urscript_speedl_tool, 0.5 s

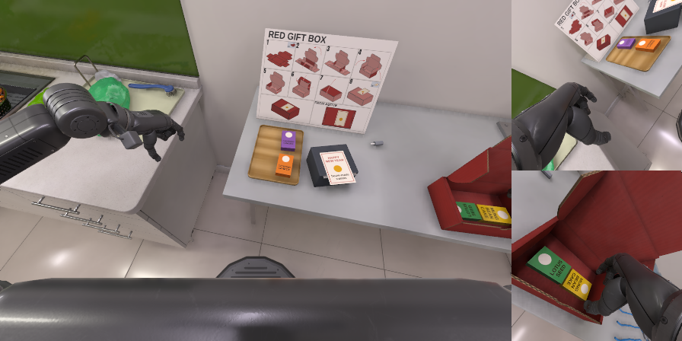R 691 509 201, 24 97 -3, 15 -1 99, 41, tips 15 9 124, 15 85 125, 6 44 74, -10 40 65, -22 40 59. L -235 440 349, 0 100 0, -57 0 -82, 47, tips 15 -5 125, 15 -89 125, 6 -44 74, -10 -40 66, -22 -39 59. Base. Head 0 58. Camera 1455, 0 85 53, 100 0 0

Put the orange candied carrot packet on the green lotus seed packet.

speedl(in_tool([0.117, -0.079, -0.086, -0.02, 0.02, -0.11]), a=5) # right
rq_move(146) # right
set_thumb([0.000, 0.000, 0.000]) # right
set_index([0.000, 0.000, 0.000]) # right
set_middle([0.000, 0.000, 0.000]) # right
set_ring([0.000, 0.000, 0.000]) # right
set_little([0.001, -0.002, 0.001]) # right
speedl(in_tool([0.001, 0.001, -0.001, 0.00, 0.00, 0.00]), a=5) # left
rq_move(131) # left
set_thumb([0.000, 0.000, 0.000]) # left
set_index([0.000, 0.000, 0.000]) # left
set_middle([0.000, 0.000, 0.000]) # left
set_ring([0.000, 0.000, 0.000]) # left
set_little([0.000, 0.000, 0.000]) # left
set_base([0.000, 0.000, 0.000])
set_head([0.00, 0.00])
